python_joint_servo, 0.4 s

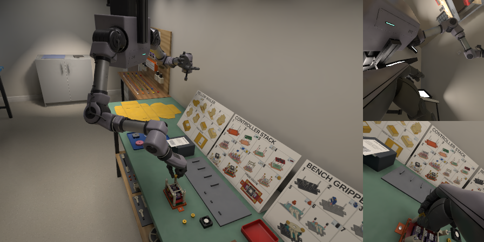R joints 4 31 91 55 -67 -42, 473 -390 88, -1 0 -100, 78 63 -1, 6, tips 13 36 125, 21 56 125, 5 58 125, -12 42 57, -27 39 52. L joints -11 53 138 158 -36 -166, 358 107 477, 74 -64 18, 66 65 -39, 96, tips 15 12 123, 26 -105 124, 5 -106 125, -16 -106 122, -40 -102 103. Torso joints 599. Base. Camera 694 -1106 727, -26 86 -44, 95 32 7
right.servo_j([0.069, 0.534, 1.591, 0.953, -1.164, -0.734])
right.gripper.move(0.006)
right.move_thumb(0.013, 0.036, 0.125)
right.move_index(0.021, 0.056, 0.125)
right.move_middle(0.005, 0.058, 0.125)
right.move_ring(-0.012, 0.042, 0.057)
right.move_little(-0.027, 0.039, 0.052)
left.servo_j([-0.193, 0.919, 2.415, 2.761, -0.635, -2.901])
left.gripper.move(0.096)
left.move_thumb(0.015, 0.012, 0.123)
left.move_index(0.026, -0.105, 0.124)
left.move_middle(0.005, -0.106, 0.125)
left.move_ring(-0.016, -0.106, 0.122)
left.move_little(-0.040, -0.102, 0.103)
torso.move(0.599)
base.move(0.000, 0.000, 0.000)

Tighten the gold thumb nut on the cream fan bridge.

right.servo_j([-0.032, 0.403, 1.709, 0.432, -1.021, -0.047])
right.gripper.move(0.000)
right.move_thumb(0.019, 0.062, 0.114)
right.move_index(0.020, 0.045, 0.121)
right.move_middle(0.005, 0.047, 0.120)
right.move_ring(-0.012, 0.043, 0.056)
right.move_little(-0.027, 0.039, 0.051)
left.servo_j([-0.190, 0.909, 2.417, 2.745, -0.635, -2.888])
